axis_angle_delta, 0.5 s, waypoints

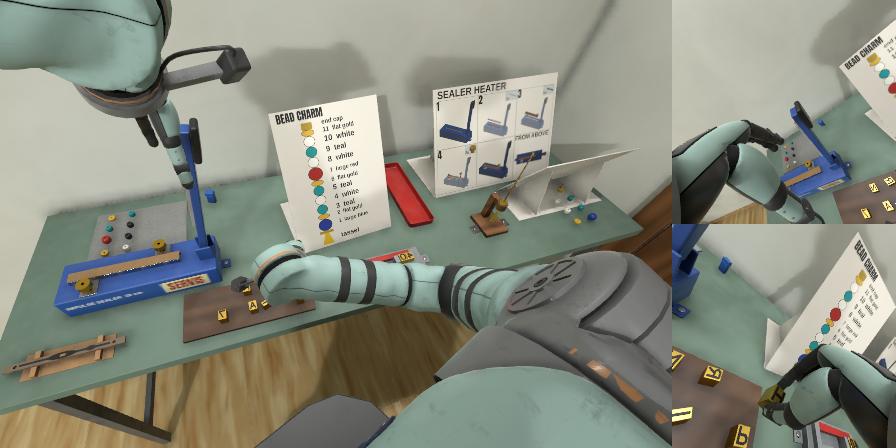R 413 -201 93, 7 -5 -100, 75 -66 9, 9, tips 13 23 104, 13 52 105, 6 37 53. L 434 -75 427, 0 0 -100, -100 0 0, 81, tips 13 10 103, 18 -89 104, 3 -90 105. Base. Camera 80 -48 661, 52 -40 -76, -59 -81 3

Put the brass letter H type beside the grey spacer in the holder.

right position: -6.7 -19.3 -0.4; rotation: -0.15 -0.20 0.97 20.8; gripper: 0.0; thumb: 0.1 0.9 -0.2; index: 0.1 -0.8 -0.2; middle: 0.0 0.0 0.0
left position: 0.0 0.0 0.0
base: 0.0 0.0 0.0
